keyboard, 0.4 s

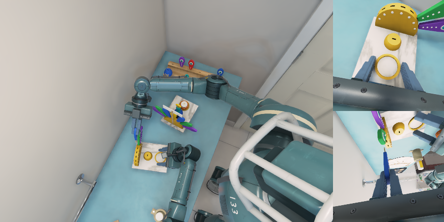R -174 969 299, -20 63 -75, 98 5 -22, 8. L -75 1131 217, -66 74 7, 11 0 99, 57. Base. Camera 1163, -4 93 37, 100 4 0

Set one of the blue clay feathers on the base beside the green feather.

R> a2 f22 s10 k2 q4 l2 x8 L> x10
